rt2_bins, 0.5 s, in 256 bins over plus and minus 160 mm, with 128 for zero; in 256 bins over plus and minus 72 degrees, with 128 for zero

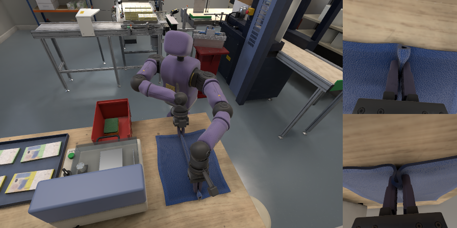R 315 181 25, 31 29 -90, -69 72 -1, 8. L 504 362 24, 24 23 -94, 69 -72 0, 5. Camera 779 387 661, -62 -36 -70, -54 84 5

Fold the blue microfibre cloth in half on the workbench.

0 130 86 186 122 123 124 236 135 82 186 122 122 125 234
